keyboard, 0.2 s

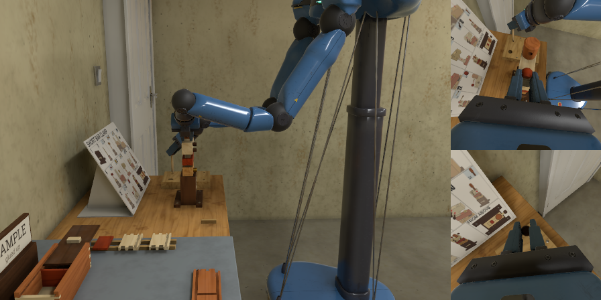R -235 408 1727, -64 69 33, 47 1 88, 19. L -138 282 1434, -4 65 76, 100 0 5, 19. Base. Camera 540, 0 23 97, 100 0 0

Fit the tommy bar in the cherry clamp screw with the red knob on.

R> d6 r19 s5 k5 e3 l3 x19 L> x19
